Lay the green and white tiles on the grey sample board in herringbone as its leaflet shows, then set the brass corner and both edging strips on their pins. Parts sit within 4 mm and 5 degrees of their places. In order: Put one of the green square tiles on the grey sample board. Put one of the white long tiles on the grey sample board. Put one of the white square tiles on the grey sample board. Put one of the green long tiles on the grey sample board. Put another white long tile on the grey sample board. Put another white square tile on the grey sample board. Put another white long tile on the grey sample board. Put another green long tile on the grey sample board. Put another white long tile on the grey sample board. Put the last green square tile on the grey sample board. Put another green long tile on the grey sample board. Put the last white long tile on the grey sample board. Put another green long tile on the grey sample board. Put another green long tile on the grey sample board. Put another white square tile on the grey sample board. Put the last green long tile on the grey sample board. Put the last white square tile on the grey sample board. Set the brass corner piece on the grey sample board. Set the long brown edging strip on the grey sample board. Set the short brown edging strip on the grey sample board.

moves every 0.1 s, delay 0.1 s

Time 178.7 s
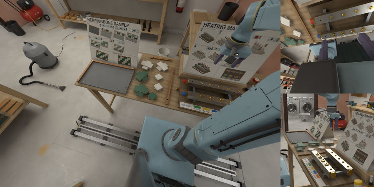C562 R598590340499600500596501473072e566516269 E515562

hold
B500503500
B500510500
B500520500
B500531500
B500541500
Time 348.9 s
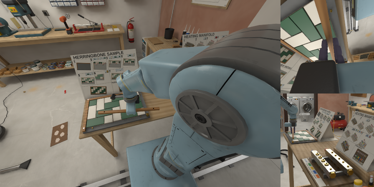C548 R486617323501600501510501400014e524519267 E485547

R477505488500492501500e527501550
R479508490500494501500e515504544
R481508490500495501500e504506534
R482509490500495500500e498506530
R487513493500497500500e494506525
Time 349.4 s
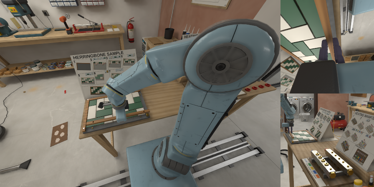C548 R474620316500600500524500403014e534520288 E485547

R492515495
R496510497
hold
hold
hold
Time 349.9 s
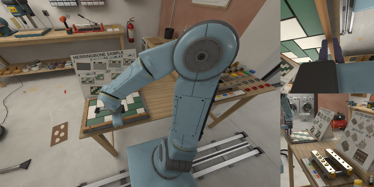C548 R469625313500600500526500404014e531523297 E485547

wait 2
R501500501500501500500
hold
R501502500499501501500
R501503500
hold
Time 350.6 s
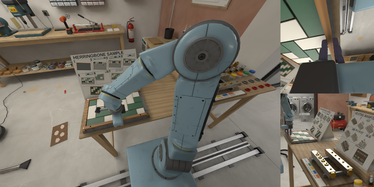C548 R470626313499600499525499403014e531523297 E485547

R501502500
R501503500
R501503500500500499500
R500503500
R499504500
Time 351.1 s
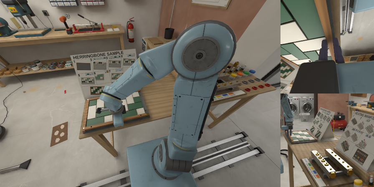C548 R470627313500600499525499403014e531523298 E485547

R500505500
R500504500
R500503501
R500502501
R500501500
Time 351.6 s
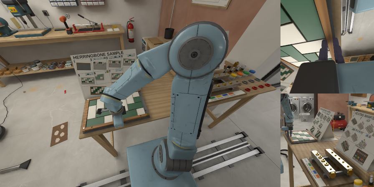C548 R470629314500600499525499403014e530524301 E485547

hold
hold
R500500500501500500510
R500500500501500500509
R500500500500500500500
hold
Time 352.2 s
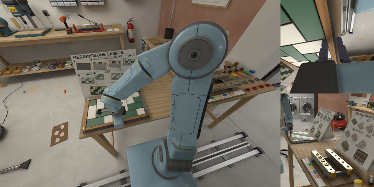C548 R470629314500600500525500403023e530524300 E485547

hold
hold
R500491501
R502480504
R510472513e509490467
R517470523500500500503e507491462
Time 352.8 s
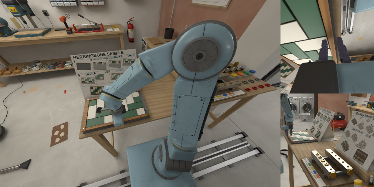C548 R471625314500600500525500403023e531522296 E485547

R524475534e506495474
R530484544e508499494
R533493549500499500500
R535499550
R535502550500499499500
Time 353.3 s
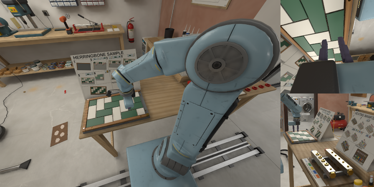C548 R484614334500600500526500403026e536520288 E485547

R534504549
R534505550
R535505551500499500500e524514535
R534505550e524516534
R534505550e522517533
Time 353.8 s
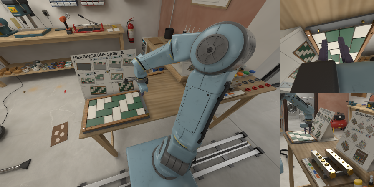C548 R503616361500600499528499404026e548526305 E485547

R533505550501499499500e519518531
R533505551e518521532
R530504551
R528504554500499500500
R523504556
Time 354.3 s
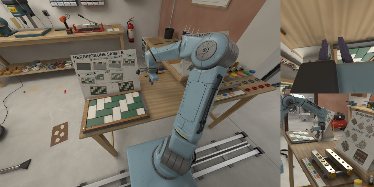C548 R521618389500600500529500404026e558536323 E485547

R518504557
R507503556501499499500e494533539
R497502555e486537540
R491506551501499500500
R488512544
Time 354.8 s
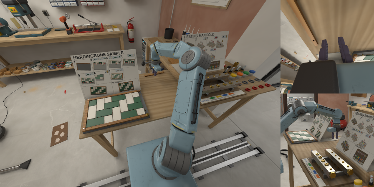C548 R529620419500600499530499405026e557554344 E485547

R490516532
R494518517
R497511506
R498504502
R499501500
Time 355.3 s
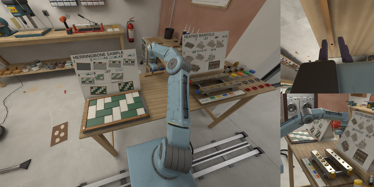C548 R526627433500600500531500405026e550567355 E485547

hold
hold
R499503500
R500509500
R500512500
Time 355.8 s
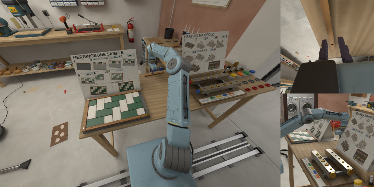C548 R525628433500600500531500405026e550568355 E485547

R500510500
R500507499
R500506499
R500503500
hold
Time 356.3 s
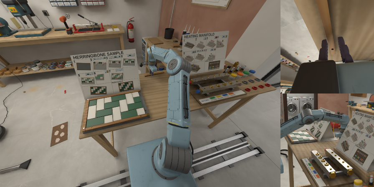C548 R525633433500600500531500405026e551569356 E485547

R500500500500500499483
hold
R500500500500500500500
hold
hold
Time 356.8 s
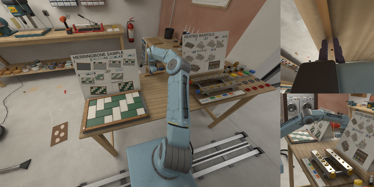C548 R525633433500600500531500405014e550569356 E485547

hold
R500489498
R500479494500499500500
R501472481500495500500e509477484
R502473467500489500500e517467474
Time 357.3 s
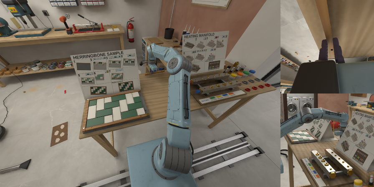C548 R525627431500600500532500405014e550566354 E485547

R502479455500484500500e521462466
R500490449499480500500e520465464
R498497448499477500500e517469465
R495497450499475500500e513474468
R491497452499475500500e510477470
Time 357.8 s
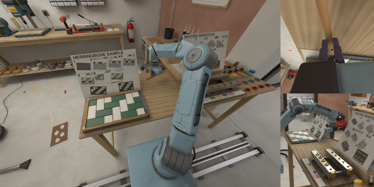C548 R525620406500600501563500422014e560548337 E485547

R490498455499475500500
R489498456499475500500
R489498458499475500500
R487497458499475500500e503486475
R487497458499475500500e503487476
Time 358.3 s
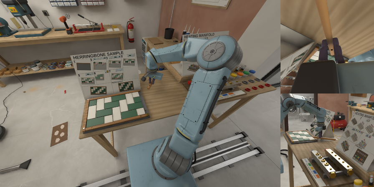C548 R520618384500600501590500456014e563537321 E485547

R486497457499475500500e501487475
R484497454499475500500e499487474
R483500451499475500500e498487474
R482502448499476500500e498488474
R484507451500480500500e498492480
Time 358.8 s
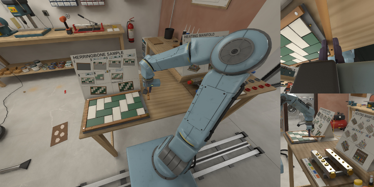C548 R510617356500600500600500507014e563529307 E485547

R486513457500484500500
R490517470499490500500
R494517485
R498511495
R500504498500500501500
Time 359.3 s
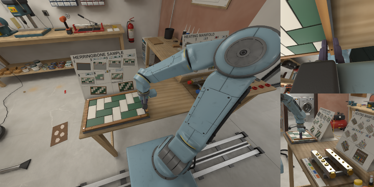C548 R505625339500600500596500527014e561527302 E485547

hold
hold
hold
R500499500501501500500
R500498501501503500500
R500500500501502500500
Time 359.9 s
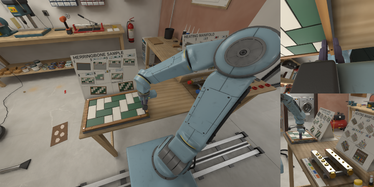C548 R505625339500600500597500526014e561527302 E485547

R500502500
R500502499501500500500
R500502499
R501502498499500500500
R501503499
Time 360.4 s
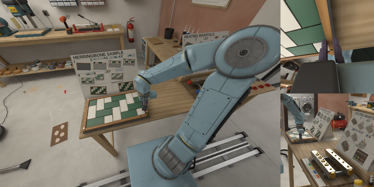C548 R505625339500600502597500524014e560526301 E485547

R500504500
R500504500
R500504500
R500506500
R500507500
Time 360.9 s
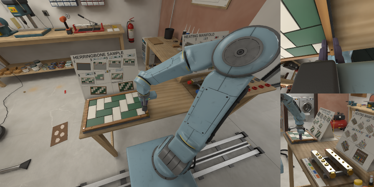C548 R505627339500600501597500524014e560527303 E485547

R500506499499500500500
R501504499
hold
hold
R500500499
R500497499
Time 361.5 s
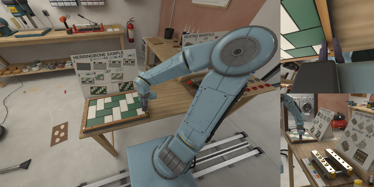C548 R505628339500600500597500524014e559527304 E485547

R500494499
R500492499501500500500
R500494499504499501500
R500497499506498501500
hold
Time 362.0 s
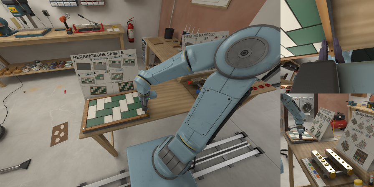C548 R505625339499600504597500526014e560526301 E485547

hold
hold
hold
hold
R500500501501501501500
R500500501502502501500
